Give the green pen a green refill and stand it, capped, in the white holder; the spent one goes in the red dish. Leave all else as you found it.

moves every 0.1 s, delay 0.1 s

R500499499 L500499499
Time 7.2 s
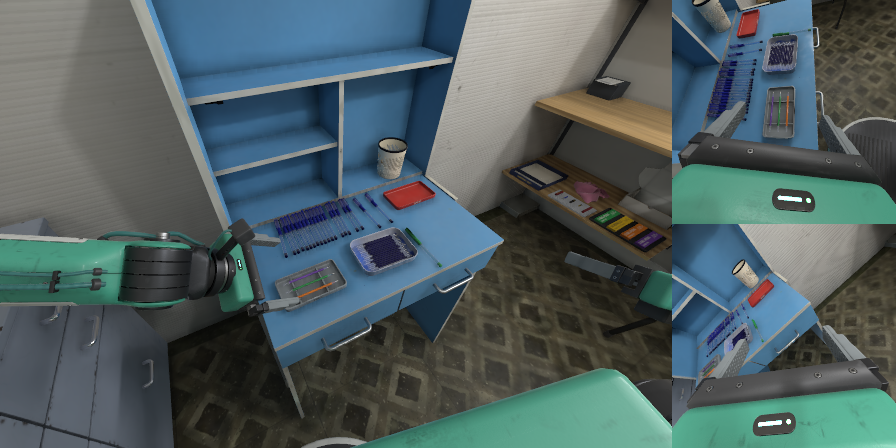C544 R617603329477547585592539503110e613632210 L475607328558565548535534412110e358542280

B499497501
B498490504
B497479507
L502499499 B495468511
B493459514
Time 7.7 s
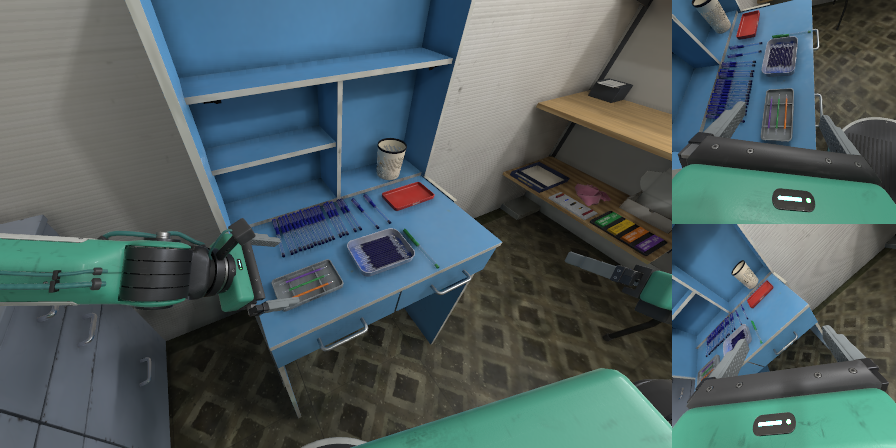C544 R618602328478548585592538503110e614632210 L476607328559565548535534412110e359542280

B492450517
B491443519
B490437522
B489434523
B489431524
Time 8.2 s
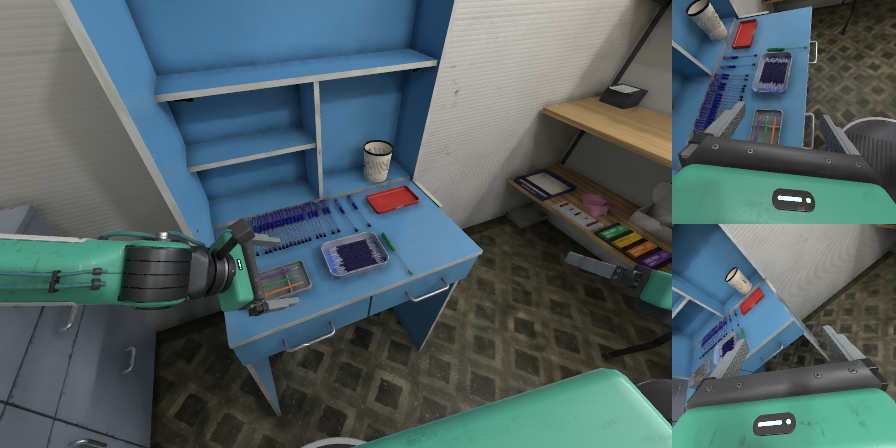C544 R618603329478548585592538503110e610632209 L476607328559565548534534412110e355542281

B489430524
B489432524
B490435522
B491439521
B491446519
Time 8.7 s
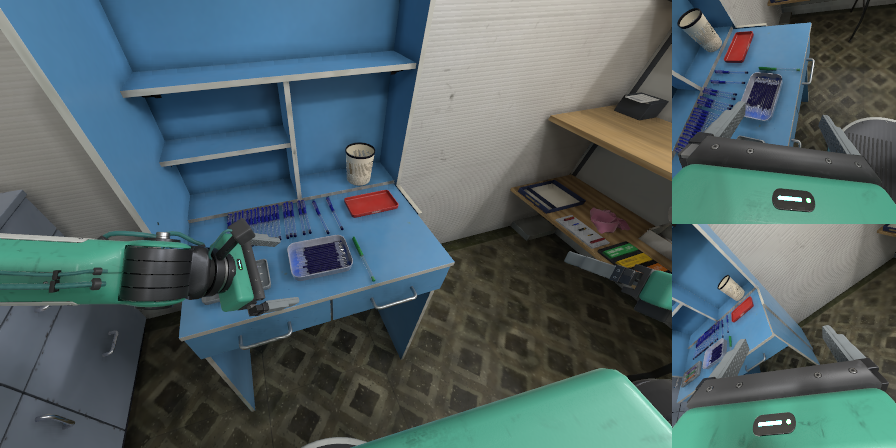C544 R617603329477548585592539503110e612632210 L475607328558565548534534412110e357542280

B492453516
R498498498 B494463513
B496473509
B497484506
hold
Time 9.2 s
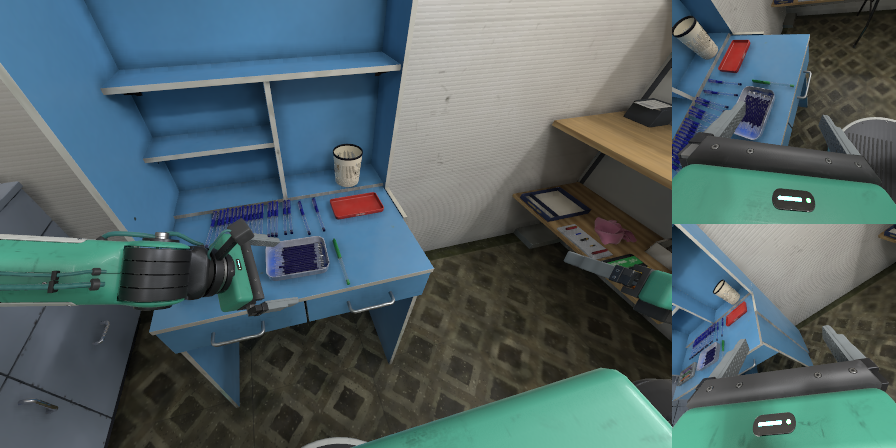C544 R617603329477548585592539503110e612632210 L475607328558566548534534412110e357542280

hold
hold
hold
hold
hold
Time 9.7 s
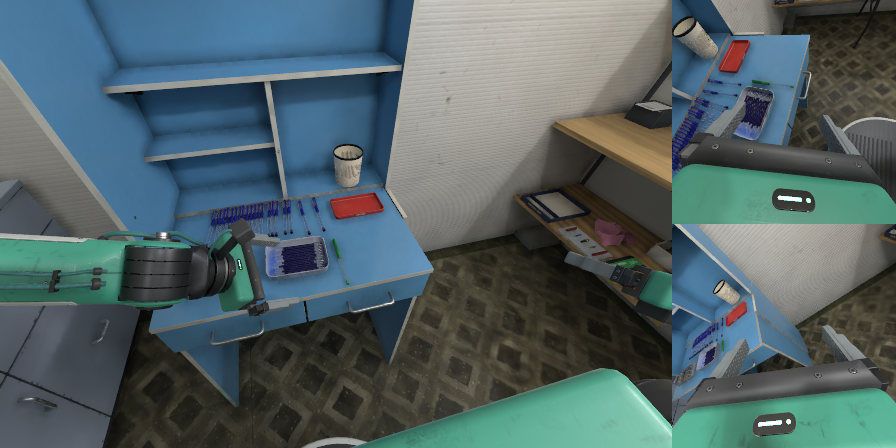C544 R617603329477548585592539503110e613632210 L475607328558565548534534412110e358542280

hold
hold
L500499499
L502498500500500499500
L505496501500500497500
